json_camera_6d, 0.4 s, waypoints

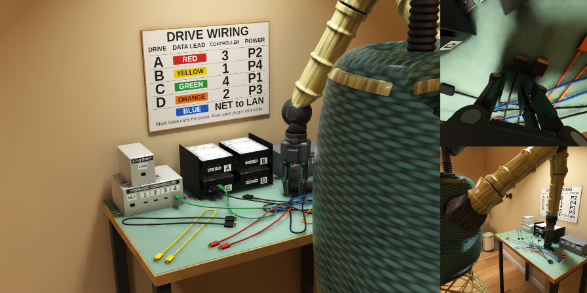R 221 125 1567, 1 97 24, 95 7 -31, 30. Base. Camera 619, -3 -95 -30
{"arm": {"position": [0.221, 0.125, 1.567], "rotation": [0.314, -0.231, 0.921, 0.950, 0.068, -0.306], "gripper": 0.030}, "base": [0.000, 0.000, 0.000]}

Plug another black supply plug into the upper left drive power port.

{"arm": {"position": [0.224, 0.123, 1.574], "rotation": [0.313, -0.230, 0.921, 0.950, 0.070, -0.306], "gripper": 0.022}, "base": [0.000, 0.000, 0.000]}
